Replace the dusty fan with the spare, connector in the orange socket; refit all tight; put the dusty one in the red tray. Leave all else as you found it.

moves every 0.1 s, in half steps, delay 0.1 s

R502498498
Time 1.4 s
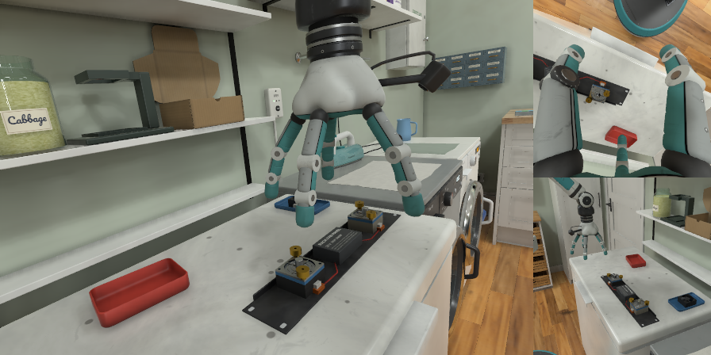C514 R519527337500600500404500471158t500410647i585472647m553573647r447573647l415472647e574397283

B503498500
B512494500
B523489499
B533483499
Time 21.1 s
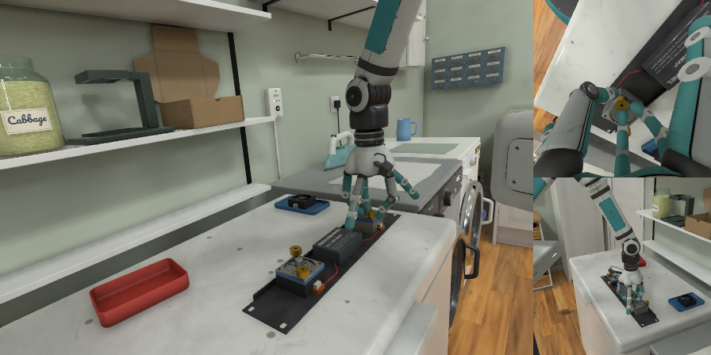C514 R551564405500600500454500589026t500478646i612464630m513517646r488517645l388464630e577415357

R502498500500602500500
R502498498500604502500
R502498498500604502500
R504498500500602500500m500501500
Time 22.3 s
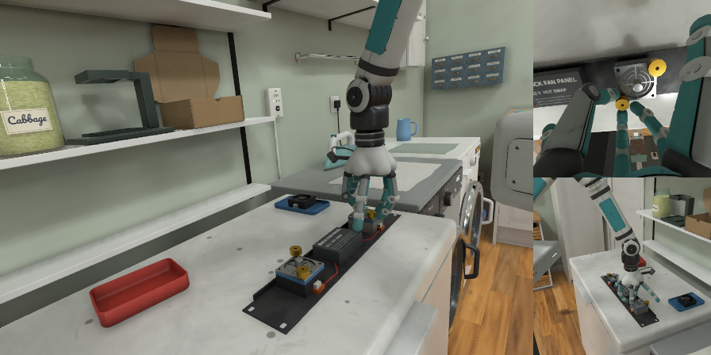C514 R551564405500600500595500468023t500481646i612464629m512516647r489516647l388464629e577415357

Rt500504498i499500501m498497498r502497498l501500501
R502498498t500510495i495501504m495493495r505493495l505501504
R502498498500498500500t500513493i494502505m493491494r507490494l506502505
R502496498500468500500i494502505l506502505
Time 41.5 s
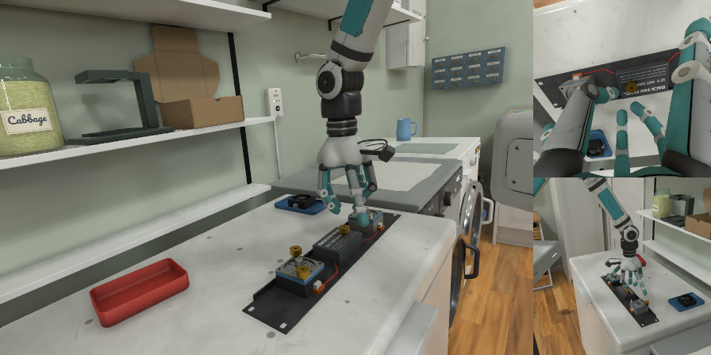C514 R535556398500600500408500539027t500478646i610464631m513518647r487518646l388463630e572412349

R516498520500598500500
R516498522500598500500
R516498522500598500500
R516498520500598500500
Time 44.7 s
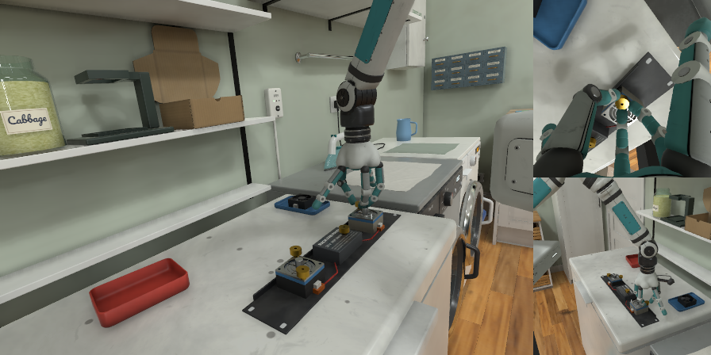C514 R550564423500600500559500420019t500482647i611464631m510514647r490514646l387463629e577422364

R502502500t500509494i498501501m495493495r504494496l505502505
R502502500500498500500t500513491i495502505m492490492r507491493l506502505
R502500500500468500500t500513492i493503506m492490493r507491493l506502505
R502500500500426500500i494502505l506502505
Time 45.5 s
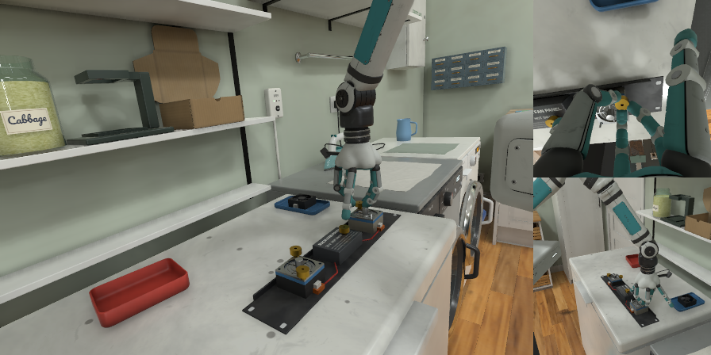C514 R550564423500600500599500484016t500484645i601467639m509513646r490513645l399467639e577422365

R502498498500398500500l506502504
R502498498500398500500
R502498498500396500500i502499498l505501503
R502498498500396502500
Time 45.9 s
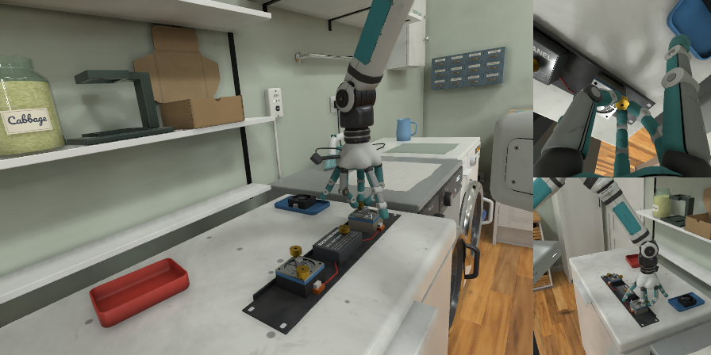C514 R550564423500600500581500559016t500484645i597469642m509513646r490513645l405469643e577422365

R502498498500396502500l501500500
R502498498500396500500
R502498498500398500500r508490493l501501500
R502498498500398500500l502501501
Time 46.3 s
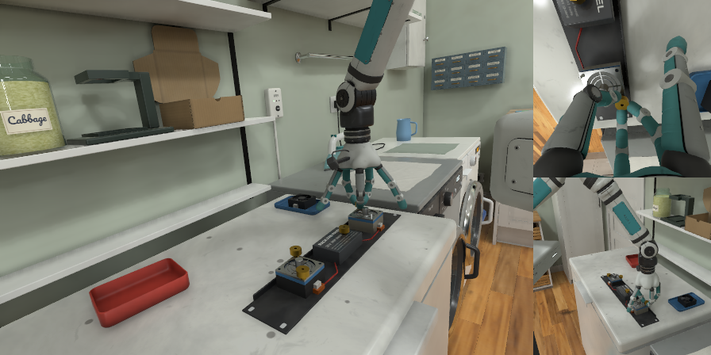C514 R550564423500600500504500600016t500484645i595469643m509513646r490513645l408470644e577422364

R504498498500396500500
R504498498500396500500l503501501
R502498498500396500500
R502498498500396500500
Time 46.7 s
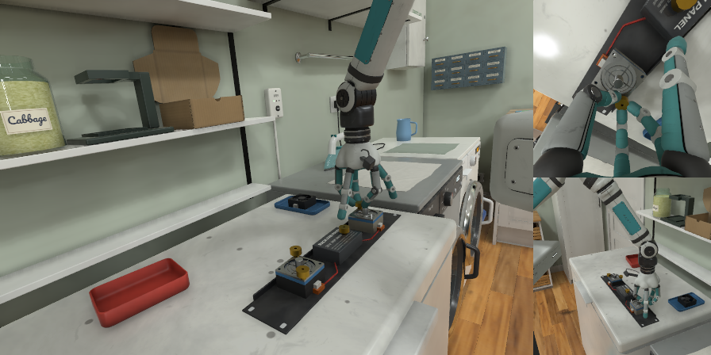C514 R550564423500600500439500579016t500484645i595469643m509513646r490513645l410471645e577422364

R504498498500398500500
R504498498500398500500
R502498498500396500500
R504498498500396500500
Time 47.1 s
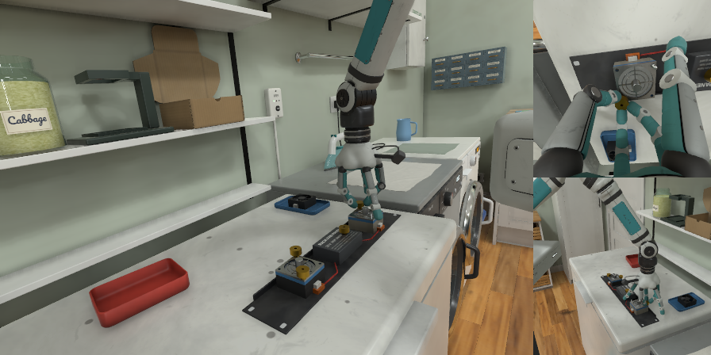C514 R550564423500600500401500512016t500484645i595469643m508513646r490513645l411471645e577422364

R504498498500396500500
R502498498500396500500
R502498500500398500500
R502498500500398500500
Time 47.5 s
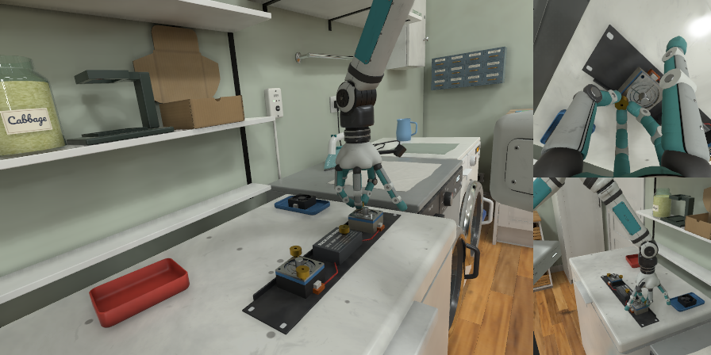C514 R550564423500600500422500437016t500484645i595469643m508513645r490513645l411471645e577422364

R504498498502396500500
R502498498502396500500t500506497i503499498m496495497r505495497
R502498500500396500500t500501500i501500500m500499500r501499500
R502498500500430500500t500500499m500501500r500501500
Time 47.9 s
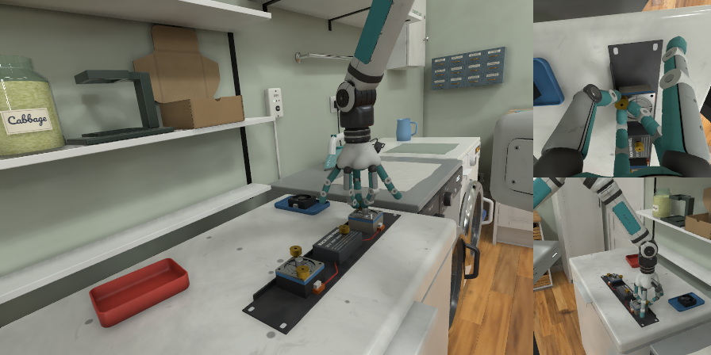C514 R550564423500600500490500400016t500483645i594469644m509513646r490513645l411471645e577422364

R502498500500512500500t500500499m500501500r500501500
R502500498500578500500t500499499m501501499r500501499
R502500498500600500500i499500500r499501500
R502498498500604500500t500498501i503499498m501502500l496499498
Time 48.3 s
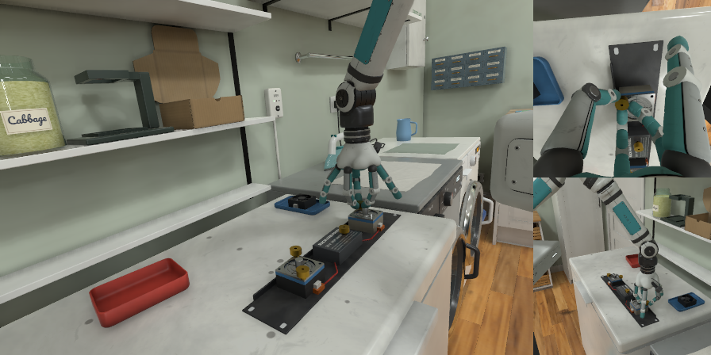C514 R550564423500600500472500404020t500482645i595469643m510514646r489514645l411471645e577422364

R502496500500604500500i502499499m501502500
R502498500500604500500t500499500i503499498m501504501
R504498498500602500500i504499497l494498497
R504498498502602500500t500499501i506498495m501502501r499502501l489496494
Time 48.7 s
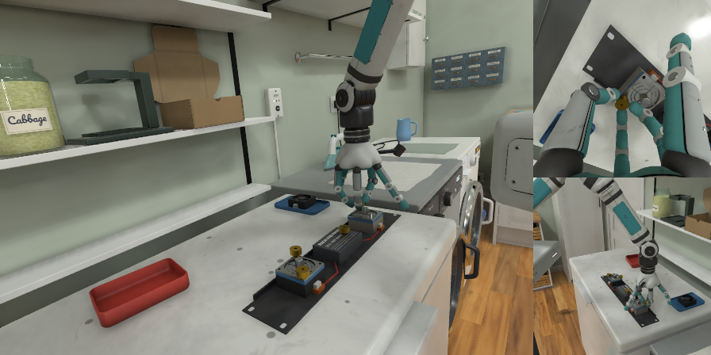C514 R550564423500600499412500453023t500480645i597468642m511516646r489515645l408470643e577422365

R502498500502604500500i513496490m501501501l488496492
R502498500500604500500t500499501l488496492
R502498500500604502500t500499500m501500500l491497493
R502498498500604502500i505498496r499501500l493498494
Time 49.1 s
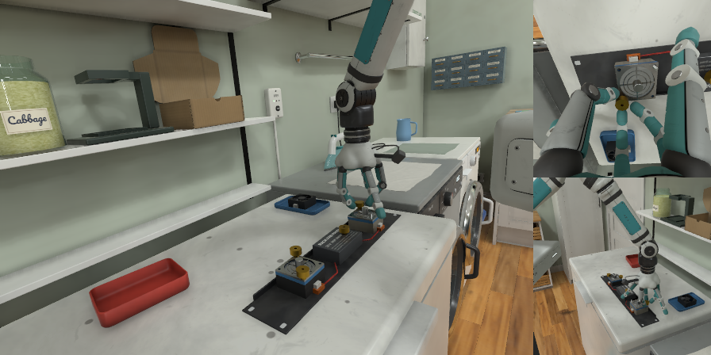C514 R550564423500600500408500539026t500479646i605466636m512518647r488517646l391465633e577422364

R502498498500602500500i504499497
R502498500500602500500i504499497l496499496
R502498500500604500500i504499496l494498494
R504498498500604500500i504499496
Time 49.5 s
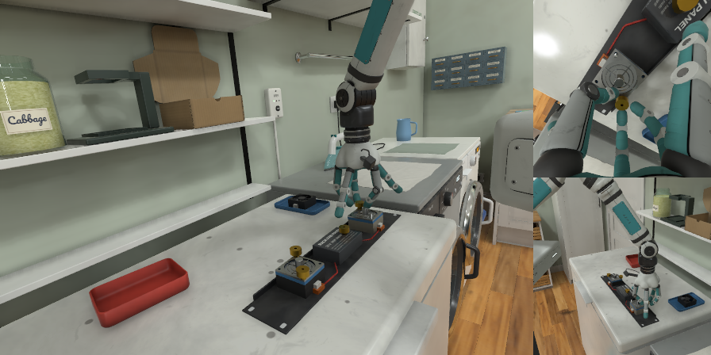C514 R550564423500600500455500589027t500478646i609465633m513518646r487517646l392465634e577422364

R504498498500602500500i504499496
R502498498500602500500l496498496
R502500498500604502500t500498501
R502498500500604502500
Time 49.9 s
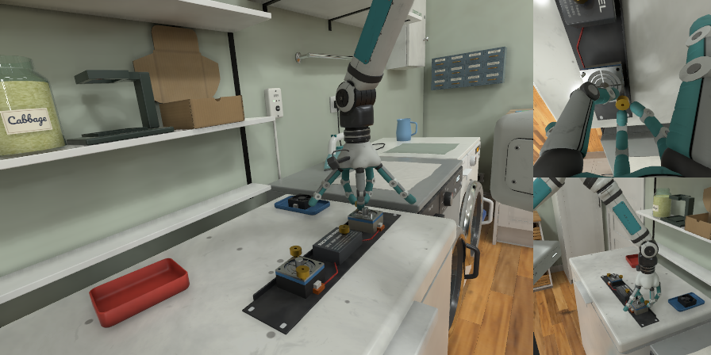C514 R550564423500600500532500595027t500479646i613464629m513518646r487517646l390464632e577422364

R502498500500604500500
R502498500500602500500
R502498498500602500500
R504498498500604500500
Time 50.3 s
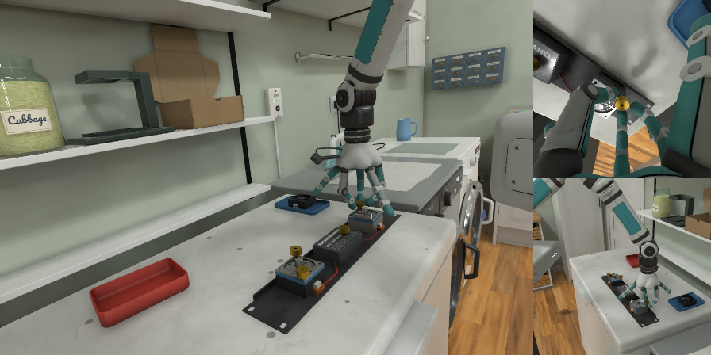C514 R550564423500600500590500544028t500478647i613464629m513518646r487517646l389464631e577422365

R504498498500604500500t500502500m499499500r501499500l498500498
R502498500500602500500t500505500m497496500r503497500
R502498500500596500500t500505500
R502498498500560500500t500505500m497496500r503497500
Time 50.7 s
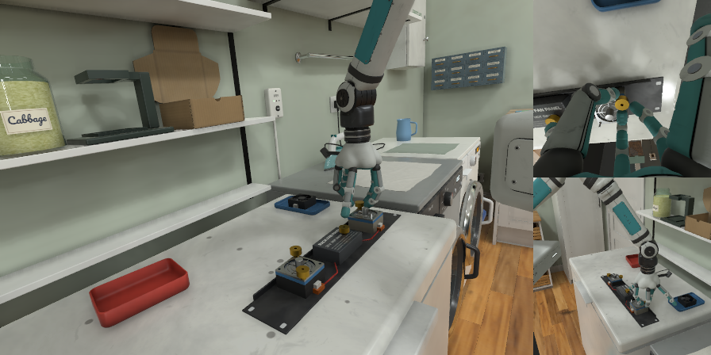C514 R550564423500600500594500467023t500481647i613464629m511516647r488516646l390464632e577422365

Rt500502500m499499500r501498500
Rt500506496i498500502m497496497r502497498l498499498
Rt500512493i495501504m494491494r505493495l501500501
R502498498500492500500t500515491i494502505m492489492r507490493l505501504
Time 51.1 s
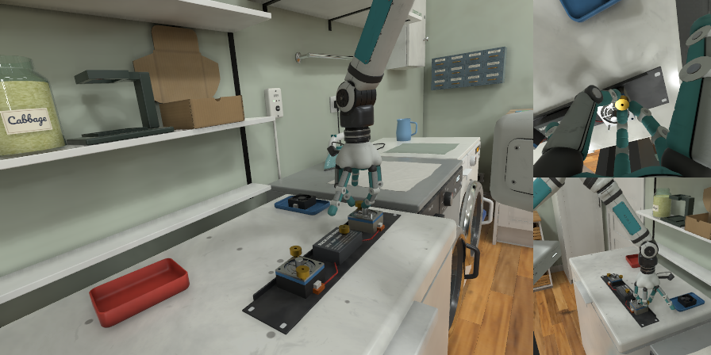C514 R550564423500600500587500451018t500483647i612464630m510514646r490514646l390464632e577422365

R502498498502456500500i494502505l506502505
R504496500502418500500t500515491i494502505m492489492l507502505
R504496500500400500500i494502505m493488493l506502505
R502496500500396500500i494502504m494488493l506502504
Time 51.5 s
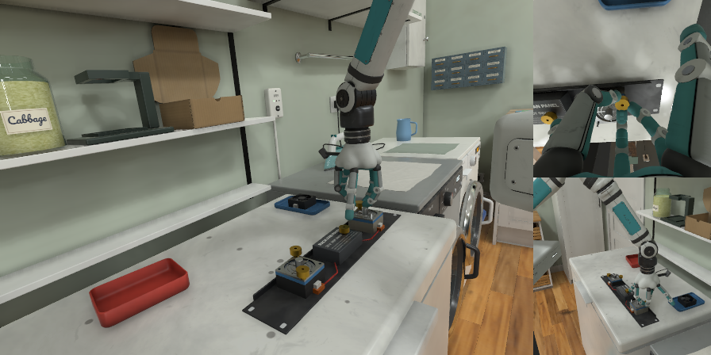C514 R550564423500600500600500492016t500484646i605466636m508514646r490512645l397466638e577422364

R502496498500396500500i494502504r507492495l506502504
R502496498500396500500i493502504m495487493l504501502
R502496500500396500500t500514492i493502504l504501502
R502496500500398500500i493502504r508492494l503501502
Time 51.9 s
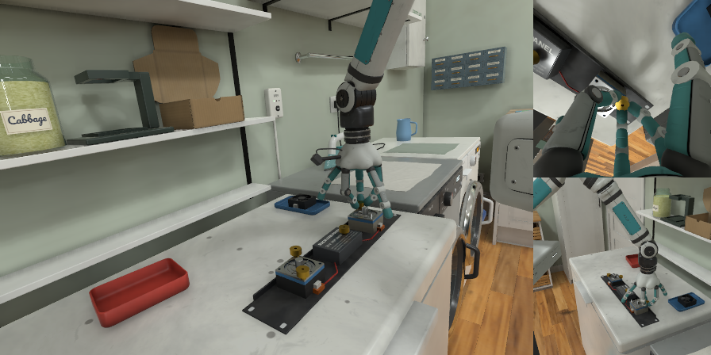C514 R550564423500600500575500566016t500484646i597468641m509514646r491513645l403468642e577422364

R502496498500398500500i494502503l504502502
R502496498500396500500i495502503
R502496500498396500500
R502496498498396500500m494486492l503501501
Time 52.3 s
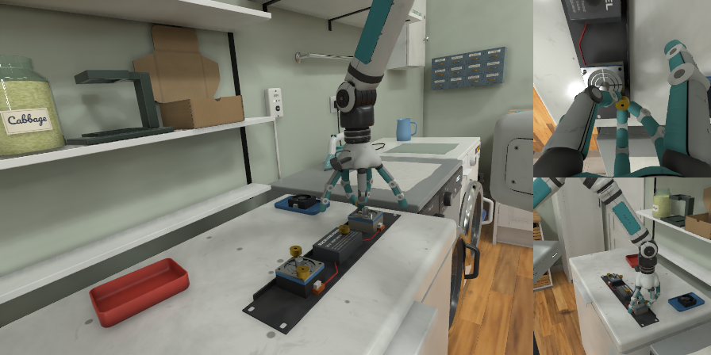C514 R550564423500600500506500600016t500484646i591471644m509514646r491513645l408470644e577422364

R502496498500396502500
R502496498500398502500
R502496498500398500500
R502496498500396500500
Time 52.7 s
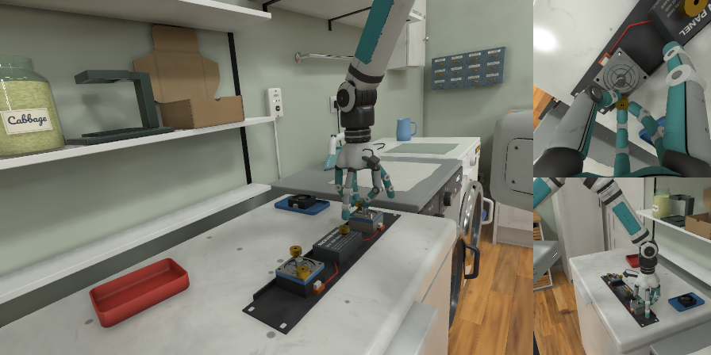C514 R550564423500600500433500574016t500484646i589471645m509514646r491513645l410471645e577422364

R502496498500396500500
R502496498500396500500
R502496498500396500500
R502496498500398500500
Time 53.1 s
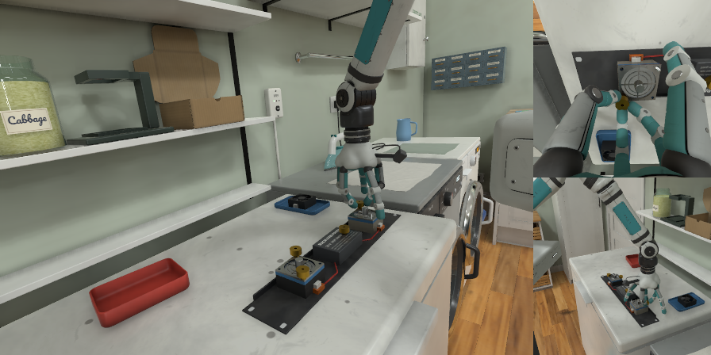C514 R550564423500600500400500493016t500484646i589471645m509514646r491513645l410471645e577422365

R504496498500398500500
R504496498500396500500
R504496498500396500500
R504496498500396500500m495486492l501500500
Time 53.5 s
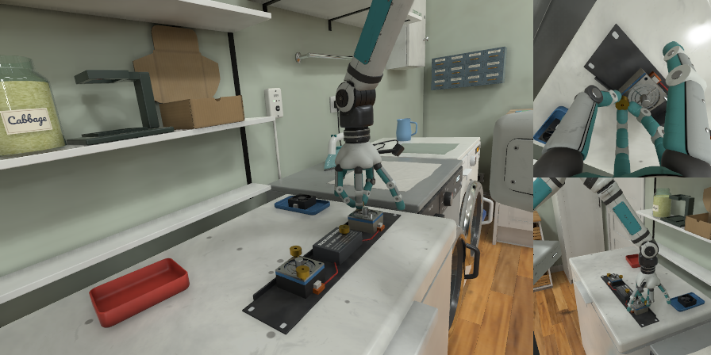C514 R550564423500600500428500431016t500484646i589471645m509514646r491513645l410471645e577422365

R504496498500396502500t500512493m495488493r507494495
R504496498500398502500t500505497m498495497r503497498l499500500
R504496498500400500500t500499500m500501500r499500500l499500500
R504496498500460500500r500501500
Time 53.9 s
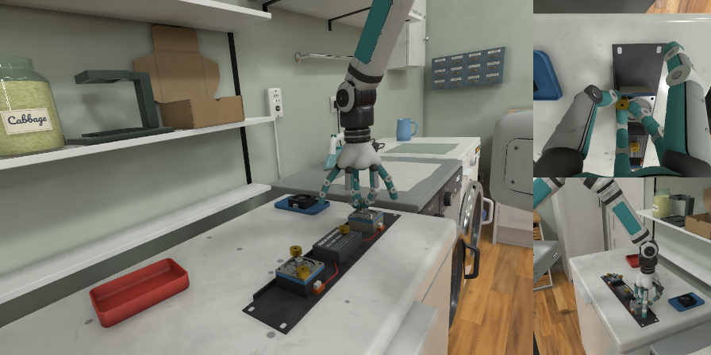C514 R550564423500600500498500400017t500483646i589471645m509514646r490513645l410471645e577422364

R502498500500544500500m501501500r500501500
R502498500500592500500t500500499r500501500
R502498498500604500500t500498500m502502500r499502500
R502498498502604500500t500498499r498501499
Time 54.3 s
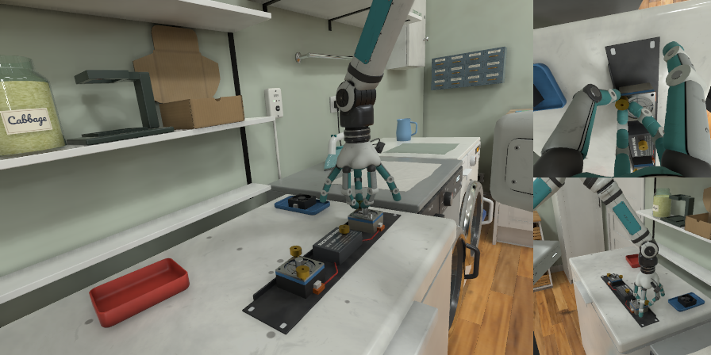C514 R550564423500600499465499406020t500482646i589471645m510515646r490515646l410471645e577422365

R502498498500602500500t500498500
R502498498500602500500m501502500r499500500
R504498500500604500500i509497495m501501500r499501500l492497495
R502498500500604500500t500499500i513496492r499501501l487496492
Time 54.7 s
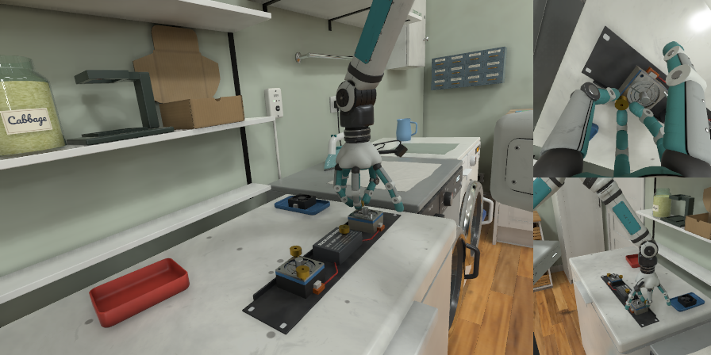C514 R550564423500600500409500460024t500480646i590471645m511517646r488516645l410471645e577422364

R502498500500604500500t500499501i515495491m501501501r499502501l487496492
R502498498500604500500t500499501i514495490l489496492
R502498498500604500500i511496491l491497494
R502498500500602500500i505498495m501500500l493497495
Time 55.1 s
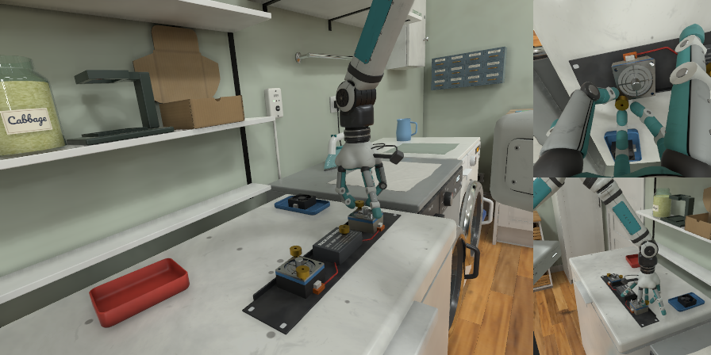C514 R550564423500600500412500547027t500478647i608465634m512518647r487517646l394466634e577422364

R502498500500602500500i504499496l494498495
R504498498500604500500i502499498
R504498498500604500500i505498495
R502498500500602502500
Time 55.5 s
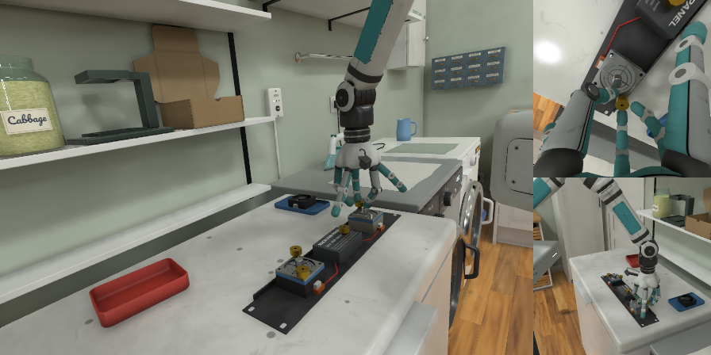C514 R550564423500600500462500593027t500478647i608465634m513518647r487517646l388464630e577422364

R502498500500602502500
R502500498500604500500t500499500i503500498
R502498498500604500500t500499500i503500498
R502498498500602500500i504499496
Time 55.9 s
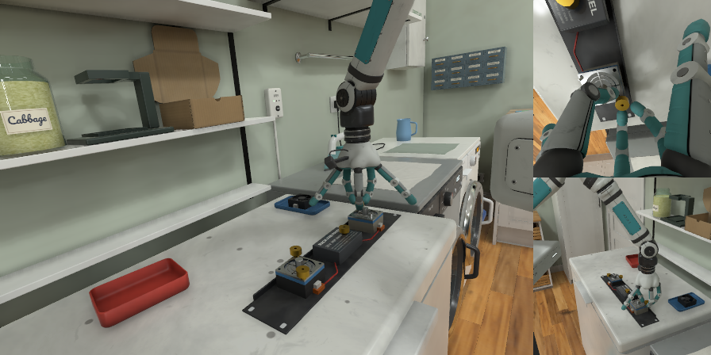C514 R550564423500600500540500592027t500478647i610464632m513518647r487517646l388464629e577422364

R504498500500602500500
R504498500500604500500
R502498498500604500500i504499496
R502498498500604500500i504499496
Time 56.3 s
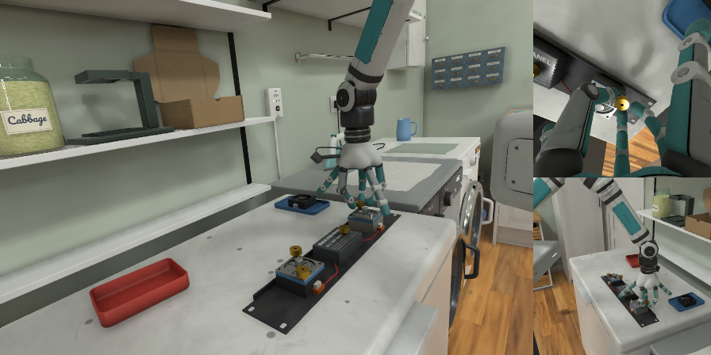C514 R550564423500600500593500536028t500478647i610464632m513518647r487518646l388464629e577422365

R502498498500602500500t500504500i503499497m498497500r501498500
R502498500500602500500t500505500i502499498m497496500r502497500
R502498500500584500500t500505500m497496500
R502498498502542500500t500504500m497496500r503497500
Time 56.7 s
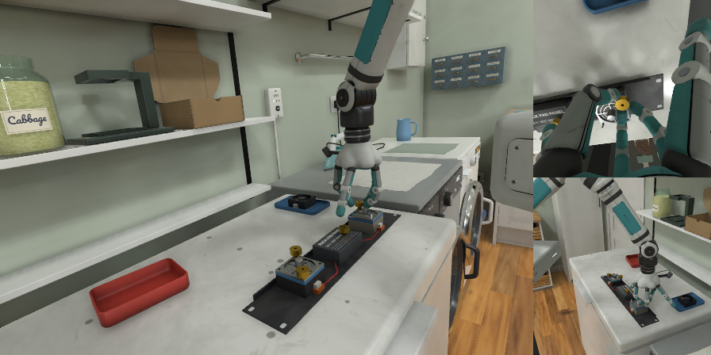C514 R550564423500600499592500461022t500482647i611464631m511515647r488516646l388464629e577422365

Rt500502499m499498499r501499500
R502498498500500500500t500507496i499500500m496494496r503496497l503501503
Rt500511493i496501504m493492494r505493495l506502505
Ri493502505l506502505
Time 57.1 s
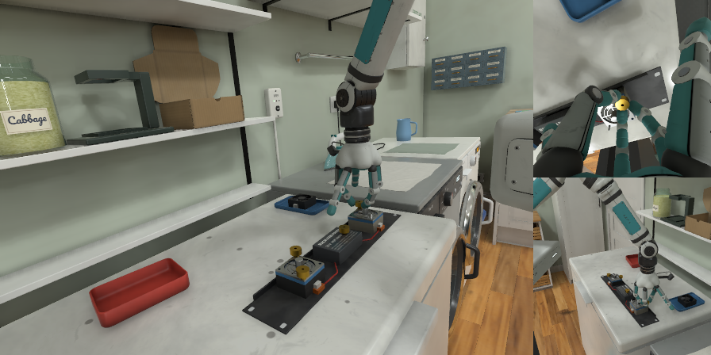C514 R550564423500600500587500451017t500484646i609464632m511513646r490514646l389464631e577422364

R504496498500480500500i494502505l506502505
R504496498500438500500t500510495i494502505m493492495l506502505
R504496498500408500500t500511494i494502504r505494496l506502504
R502496498500398500500t500512493i496501503m493490493r507493495l506502504
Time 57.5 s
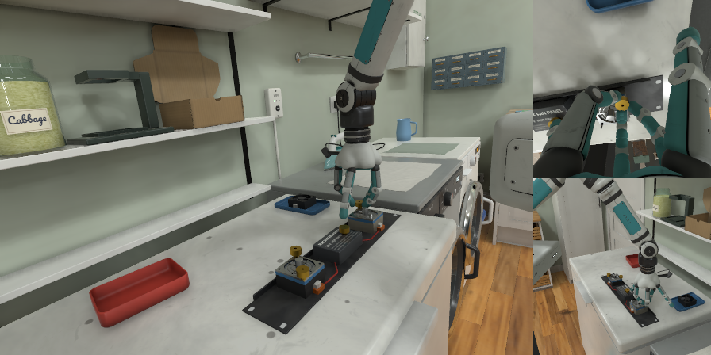C514 R550564423500600500598500480016t500485646i602467638m509513646r490513645l396466637e577422364

R502496498500396500500t500515491i497501502m492489492r508492494l506502504
R502496500500396500500t500514492i497501502m492488492l507502504
R504496500500396500500i499500501l507502504
R504496500500396502500i499500500l506502504
